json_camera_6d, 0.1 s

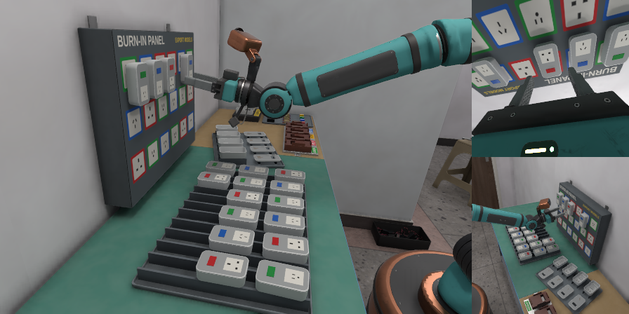R -111 -208 775, -96 -27 8, -18 38 -91, 68. Camera 437, 4 -92 -39
{"arm": {"position": [-0.111, -0.208, 0.775], "rotation": [-0.214, 0.887, 0.410, -0.184, 0.376, -0.908], "gripper": 0.068}}

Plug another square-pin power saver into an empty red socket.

{"arm": {"position": [-0.094, -0.174, 0.779], "rotation": [-0.003, 0.926, 0.377, -0.180, 0.370, -0.911], "gripper": 0.068}}
